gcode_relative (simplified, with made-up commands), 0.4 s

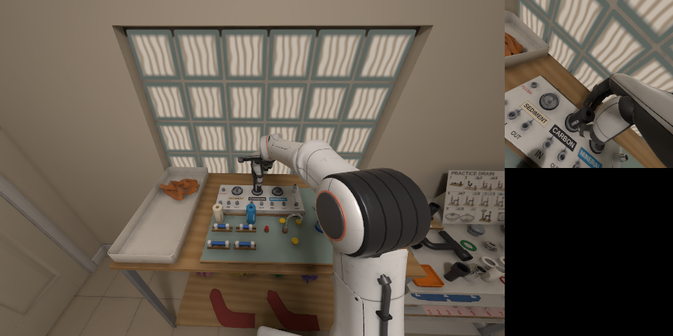R 701 278 144, 3 1 -100, 94 34 3, 43, tips 21 35 176, 33 99 178, 9 99 178, -14 60 81, -31 58 73. Base. Camera 28 174 697, 80 16 -58, 19 -98 0

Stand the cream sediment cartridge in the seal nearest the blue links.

G91 G1 X-2.8 Y2.4 Z26.8 A0.0 B0.0 C0.0 S45.8
M100 (thumb) -0.2 -1.4 0.0
M100 (middle) 0.0 1.1 0.1
M100 (ring) -0.8 -0.5 5.3
M100 (little) 0.5 -1.7 4.2
